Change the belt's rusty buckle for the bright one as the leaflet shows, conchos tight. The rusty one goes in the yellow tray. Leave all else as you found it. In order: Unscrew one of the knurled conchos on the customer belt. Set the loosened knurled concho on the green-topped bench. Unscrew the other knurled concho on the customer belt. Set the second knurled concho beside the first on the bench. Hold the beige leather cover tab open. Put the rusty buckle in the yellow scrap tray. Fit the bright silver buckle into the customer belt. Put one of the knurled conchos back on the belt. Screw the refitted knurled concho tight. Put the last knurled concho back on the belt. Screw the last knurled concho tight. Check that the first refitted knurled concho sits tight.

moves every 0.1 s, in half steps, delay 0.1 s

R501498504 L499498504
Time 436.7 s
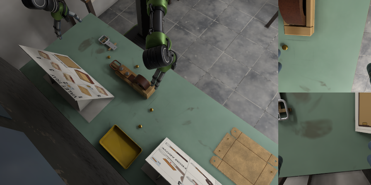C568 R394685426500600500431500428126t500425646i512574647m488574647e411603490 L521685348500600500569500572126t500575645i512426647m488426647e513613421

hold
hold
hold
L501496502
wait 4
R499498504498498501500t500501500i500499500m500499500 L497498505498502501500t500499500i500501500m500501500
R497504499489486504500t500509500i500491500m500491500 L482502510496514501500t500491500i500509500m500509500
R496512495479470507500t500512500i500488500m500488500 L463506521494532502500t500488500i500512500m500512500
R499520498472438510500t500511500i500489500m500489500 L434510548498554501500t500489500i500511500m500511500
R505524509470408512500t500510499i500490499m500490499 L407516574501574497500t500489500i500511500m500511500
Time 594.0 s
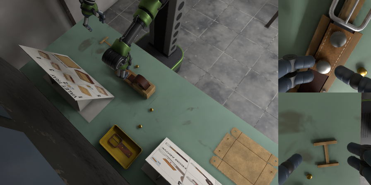C568 R427694438501600502569498572068t500457645i512542646m488542646e466632533 L471715370500600497528503596027t500522629i512479631m488478631e516623416

L501498502501340502500
L501498504501340502500
L504504501499340504500
L508512497499340504500
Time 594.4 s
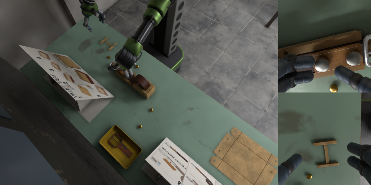C568 R428694438501600502569498572068t500457645i512542646m488542646e466632533 L471715370503600498434503575027t500522629i512479631m488478631e528629426

L508516497499340503500
L506514498499344503500t500498500i500503500m500503500
L502508499497382503500t500495500i500505500m500505500
L499504498495430504500i500505500m500505500
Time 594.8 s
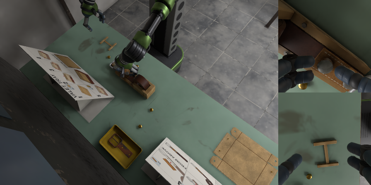C568 R428694439501600502569498572068t500457645i512542646m488542646e466632532 L472717369503600502400503497025t500521629i512480631m488480631e534631437

Lt500495500i500505500m500505500
Lt500501500i500505500m500505500
Li500505500m500505500
Lt500503500i500501500m500505500
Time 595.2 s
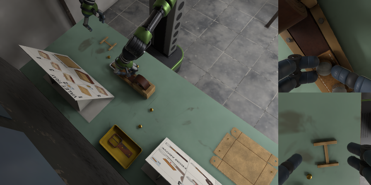C568 R427694439501600502569498572068t500457645i512542646m488542646e466632532 L472718369501600500403501477016t500518629i512485631m488486631e535632439

L501498502500500500500m500505500
Lt500498499i500502499m500501499
Lt500496498m500501498
Lt500496499
L501498502500516500500t500497499i500503499
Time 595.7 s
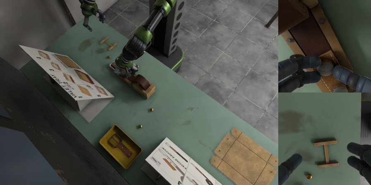C568 R427694438501600502569498573068t500457645i512542646m488542646e466632532 L472718369501600500403501477014t500519629i512487631m488488630e535632439

L503500501500560500500t500497499i500503498m500502499
L503500501499606498500i500504498
L502500499500640500500
L500500500500654500500
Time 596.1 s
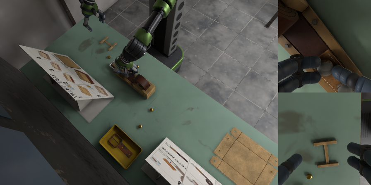C568 R427694439501600501569498572068t500457645i512542646m488542646e466632532 L472718369503600499401503511014t500518629i512487631m488488630e532631433

L500498500501658502500
L500498500503660501500t500496498i500504498m500503499
L498498501502660499500t500495498i500505498
L498498501502660499500
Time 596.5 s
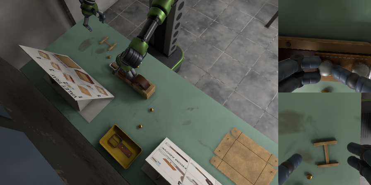C568 R427694438501600502569498572068t500457645i512542646m488542646e466632532 L472718368501600497445503583013t500518628i512487631m488488630e524626420

L499498503501660497500
L499498503501660497500
L499498503501660497500
L499498504501660497500
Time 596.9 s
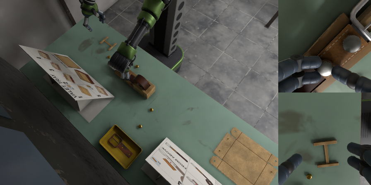C568 R428694438501600502569498573068t500457645i512542646m488542646e466632532 L472718368498600497530503595013t500518628i512487631m488488630e514621413

L499498504501662496500
L499500504499662496500
L499500504499662496500
L499498504499646498500t500497499i500503498m500502499
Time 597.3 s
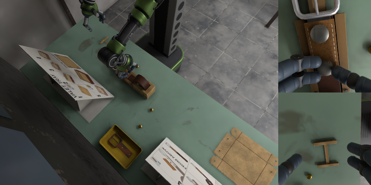C568 R427694438501600502569498573068t500457645i512542646m488542646e466632533 L471718368497600499593503536013t500518628i512487631m488488630e511622418

L501498504499600498500t500499500i500501500m500501500
L501496504497538499500t500501500i500499500m500499500
L501490504497460499500t500503500i500497500m500497500
L501486504497400499500t500504500i500496500m500496500
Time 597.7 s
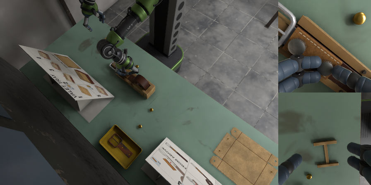C568 R428694439501600502569498572068t500457645i512542646m488542646e466632533 L471718369498600501599502487015t500519629i512487631m488487631e513624422

L499482504500362500500t500505500i500493500m500493500
L498484507502346499500t500502500i500493500m500493500
L498488507502342499500i500495500
L499492504502340499500
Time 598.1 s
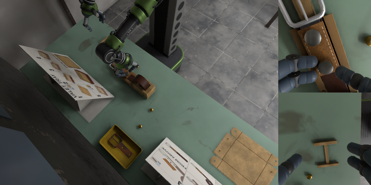C568 R427694438501600502569498572068t500457645i512542646m488542646e466632533 L471716369498600498582503556026t500523629i512480631m488481631e512622416

L501496504502340499500t500500501
L503498503503340501500
L503498503503340501500
L503498501501340502500
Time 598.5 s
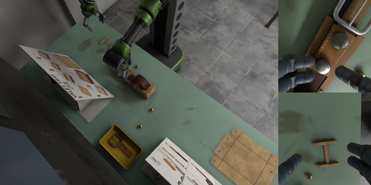C568 R427694438501600502569498573068t500457645i512542646m488542646e466632533 L471715369500600497508503600027t500523630i512478631m488479631e519624417

L501498502501340502500
L503500501501340502500
L504508499499340504500
L508514497499340503500
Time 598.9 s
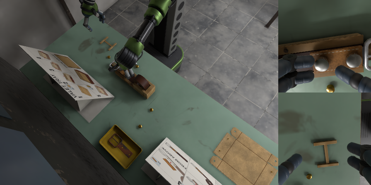C568 R428694438501600502569498572068t500457645i512542646m488542646e466632533 L471715369503600499428503569027t500523630i512478631m488479631e528629427

L508516497499340503500
L504512499497356503500t500495500i500506500m500505500
L500506500497400503500
L498502501495446504500t500495500m500505500
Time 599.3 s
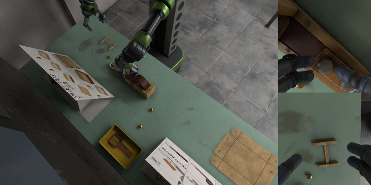C568 R428694438501600502569498572068t500457645i512542646m488542646e466632532 L472718369503600502400503491023t500521630i512481631m488481631e535631437

Lt500499500i500506500m500505500
Li500506500m500505500
Lm500505500
Li500500499m500505500
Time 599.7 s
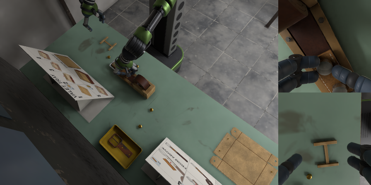C568 R427694438501600502569498573068t500457645i512542646m488542646e466632532 L472718369501600500403501476015t500519630i512486632m488487631e536632439

Lm500505500
L500500500500502500500t500499499i500502498m500500499
L500500500499534498500t500496498i500505498m500502498
L502500499499580498500t500494497i500506498m500503497
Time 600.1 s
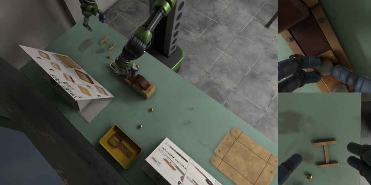C568 R427694439501600502569498573068t500457645i512542646m488542646e466632532 L472718369501600500402501479014t500519629i512486631m488489631e535631438

L502498499500622500500t500496498m500503498
L502498499500646500500t500496498
L500498500501656502500t500495498
L500498500503660501500i500506498m500504499
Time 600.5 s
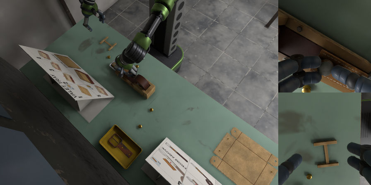C568 R427694438501600502569498572068t500457645i512542646m488542646e466632532 L472718369502600498413503549013t500518629i512487631m488489630e530629429

L500498500503662501500m500504498
L498498501502662499500
L498498501502662499500
L499498503501660497500
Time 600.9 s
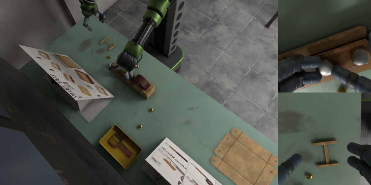C568 R428694438501600502569498573068t500457645i512542646m488542646e466632532 L472718368499600497484503599013t500518629i512487631m488489630e520624417

L499498503501660497500
L499498503501660497500
L499498503501662497500
L499498504501662496500
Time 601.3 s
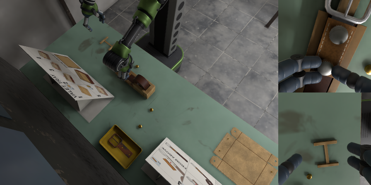C568 R427694438501600502569498572068t500457645i512542646m488542646e466632532 L472718368497600498566504575012t500518629i512487631m488490630e512620413

L499498504499662496500
L499498504499660496500
L501498504499630496500t500498499i500503499m500502499
L501498504499580496500t500501500i500499500m500499500
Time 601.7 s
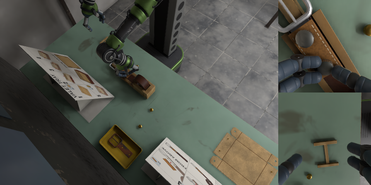C568 R427694438501600502569498572068t500457645i512542646m488542646e466632533 L471718368497600500600503507013t500518629i512487631m488490630e512622419

L501494504499508498500t500502500i500498500m500498500
L501488504497438499500t500503500i500497500m500497500
L499482504498388501500t500504500i500496500m500496500
L498482507500362500500t500505500i500493499m500491500
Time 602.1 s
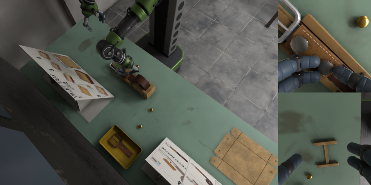C568 R427694439501600502569498572068t500457645i512542646m488542646e466632533 L471717369498600500600502504017t500520629i512485632m488487631e513624421

L496484508502354499500t500502500
L498490507502350499500
L501494504502350499500t500499500
L503498503503350501500
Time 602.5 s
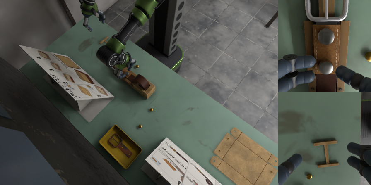C568 R427694438501600502569498572068t500457645i512542646m488542646e466632533 L470715369499600497558503581027t500523629i512479631m488479631e513621415

L503498503503350501500
L501498504503350501500
L501498504501350502500
L501498504501350502500
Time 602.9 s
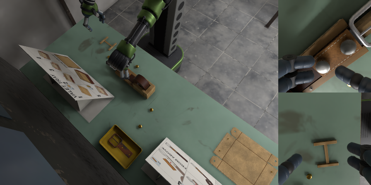C568 R428694438501600502569498573068t500457645i512542646m488542646e466632533 L470715369501600498478503598027t500523629i512478631m488479631e520625418

L501498504501350502500
L501498502501350502500
L504502499499350503500
L508512497499350503500
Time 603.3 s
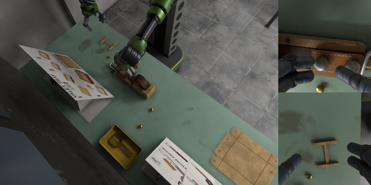C568 R428694439501600502569498572068t500457645i512542646m488542646e466632533 L471715369503600500413503549027t500523629i512478631m488479631e529629429

L507516496497354503500
L506514498496360501500
L504510499496380501500t500495500i500505500m500505500
L500504500496420501500
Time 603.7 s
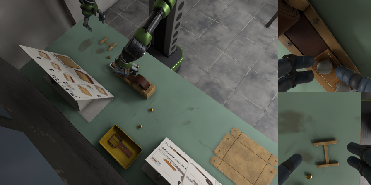C568 R428694438501600502569498572068t500457645i512542646m488542646e466632532 L472718369503600502404503473025t500522629i512479631m488480631e535631438

Li500505500m500505500
Lt500495500i500505500m500505500
Lt500501500i500505500m500505500
L503498501498500501500i500505500m500505500
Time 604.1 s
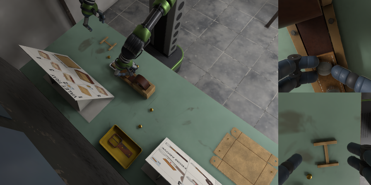C568 R427694438501600502569498572068t500457645i512542646m488542646e466632532 L471718369502600501410502456015t500517629i512485631m488486631e536632440

Li500501500m500502500
Lt500497499i500501499m500501499
L500500500500502500500t500493498i500502498m500502498
L500500500500530500500t500491496i500505497m500504497
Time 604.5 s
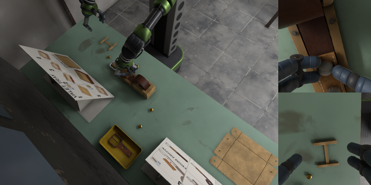C568 R428694439501600502569498573068t500457645i512542646m488542646e466632532 L472718369501600501410501457013t500517629i512486631m488487631e536632440

L501500502500568500500m500505497
L503500501500602500500t500492496i500507496m500507496
L501500502500630500500i500508496
L501500502500644500500t500493497i500509495m500508496
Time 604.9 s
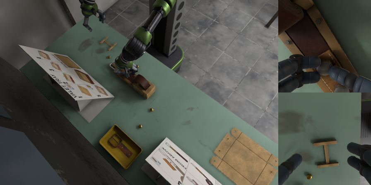C568 R427694439501600501569498572068t500457645i512542646m488542646e466632532 L472718369503600500400503501011t500514627i512486631m488488630e534631436

L501500502501654502500t500496499i500507496m500506497
L500500500501658502500t500499501i500505497m500504498
L500500500503660501500t500501502i500503498m500502499
L499500503502660499500
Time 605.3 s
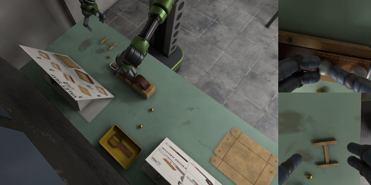C568 R428694439501600501569498573068t500457645i512542646m488542646e466632532 L472718369500600497436503577011t500514627i512486631m488488631e526628423

L499500503501660497500
L499500503501658497500
L499500503501658497500
L499500503501658497500
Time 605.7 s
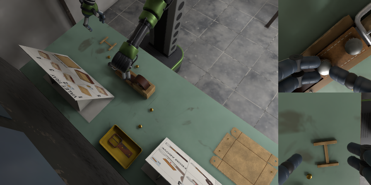C568 R428694438501600502569498573068t500457645i512542646m488542646e466632532 L472718368498600497518503598011t500515627i512486631m488488631e516622414

L499502504501660496500
L499502504499660496500
L497500505499660498500i500506497
L496498508499646498500t500498499m500498500
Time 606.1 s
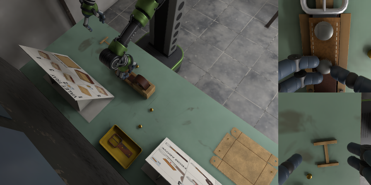C568 R428694438501600502569498573068t500457645i512542646m488542646e466632532 L472718368497600499587503549012t500517629i512485631m488491629e511621415

L498498507499602496500t500496499i500508497
L501500508499556496500t500495498m500498501
hold
Lt500494498i500510495m500498501
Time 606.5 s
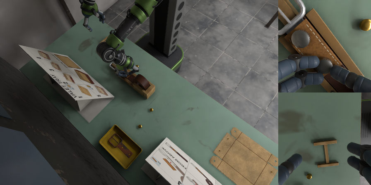C568 R428694438501600502569498572068t500457645i512542646m488542646e466632533 L472718368498600500600502507010t500516629i512484631m488492628e512623420

L499500509
Lt500495498m500499501
L500500506500496500500t500498499i500505498m500499500
L499500504500490500500t500501500i500499500
L501500504498488501500t500502500i500498500m500498500
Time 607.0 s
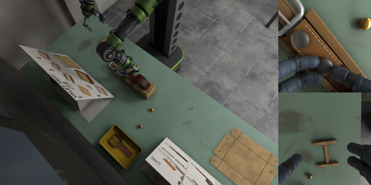C568 R428694438501600502569498572068t500457645i512542646m488542646e466632533 L472718368498600500600502508010t500516629i512484631m488492629e512623419

Lt500503500i500497500m500496500
L499500504498494501500t500504500i500495500m500495500
Lt500508500i500494500m500487501
L499482503t500506500i500496499m500484502
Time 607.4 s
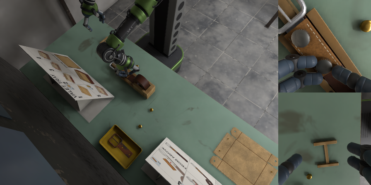C568 R428694438501600502569498572068t500457645i512542646m488542646e466632533 L472718368498600500599502512020t500520629i512479631m488488628e512623419

L499458503t500503500m500486502
L506426506497498503500t500500501m500495502
L516400518494498508500t500502501i500497500m500497501
L537392536487500519500t500511502i500489502m500491502
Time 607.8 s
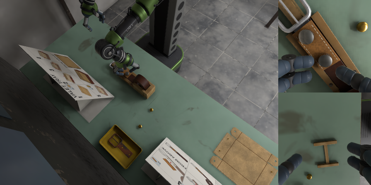C568 R427694439501600502569498572068t500457645i512542646m488542646e466632533 L472709369496600499599504513030t500524629i512477630m488476631e517626424

L558396559482500529500t500519513i500481513m500483513
L568414570480500530500t500522515i500476515m500477515
L563430567483500525500
L546452548489500516500t500511505i500490505m500490505
